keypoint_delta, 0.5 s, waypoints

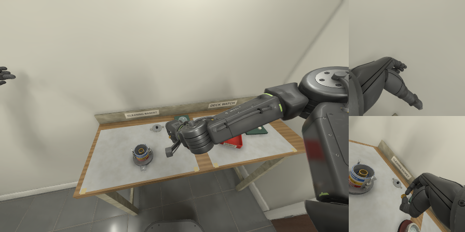R -14 399 294, -11 97 19, -46 -22 86, 2, tips 15 28 91, 15 47 92, 6 37 56, -8 35 50, -18 34 45. L -515 152 348, 55 22 81, 83 -3 -56, 81, tips 13 10 103, 18 -89 104, 3 -90 105, -11 -90 102, -24 -88 86. Base. Camera 519, 0 69 72, 100 0 0

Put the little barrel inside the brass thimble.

R376514494524502467521510454t500503498i500497498m500500501r500500500l500500500 L500500500499501500499501500 B500500500
